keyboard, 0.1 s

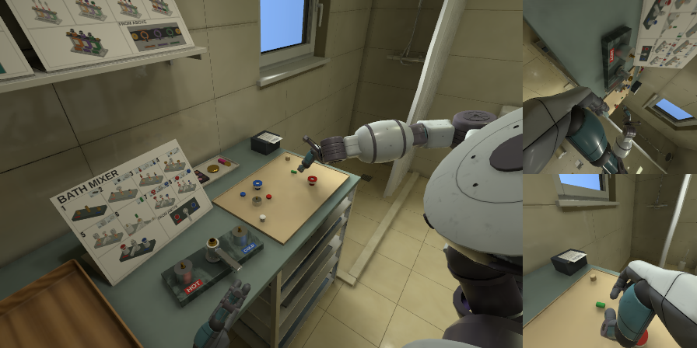R 167 630 987, -50 83 25, 44 0 90, 11, tips 24 36 133, 26 80 135, 9 54 93. L -59 532 334, 51 -52 68, 4 -78 -63, 119, tips 21 14 152, 30 -130 154, 6 -130 154. Base. Camera 1504, -1 56 83, 100 1 0

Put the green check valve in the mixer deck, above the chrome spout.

R> a1 f1 w3
